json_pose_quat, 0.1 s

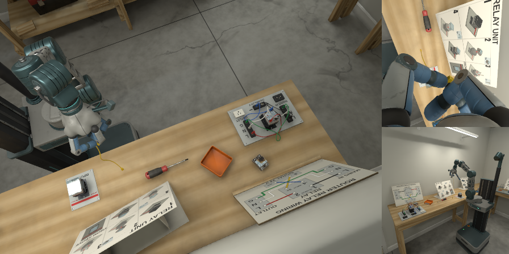R 288 -371 1248, -2 -35 -94, -78 -58 23, 1, tips 0 -9 133, -24 0 99, 0 12 132, -131 0 131. Base. Camera 519 -735 1996, 7 38 -92, 93 -36 -7
{"arm": {"position": [0.288, -0.371, 1.248], "rotation": [0.165, 0.887, -0.426, 0.070], "gripper": 0.001, "thumb": [0.000, -0.009, 0.133], "index": [-0.024, 0.000, 0.099], "middle": [0.000, 0.012, 0.132], "ring": [-0.131, 0.000, 0.131]}, "base": [0.000, 0.000, 0.000]}

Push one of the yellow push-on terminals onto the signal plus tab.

{"arm": {"position": [0.308, -0.365, 1.250], "rotation": [0.163, 0.937, -0.304, 0.048], "gripper": 0.000, "thumb": [0.000, -0.007, 0.132], "middle": [0.000, 0.009, 0.129]}}
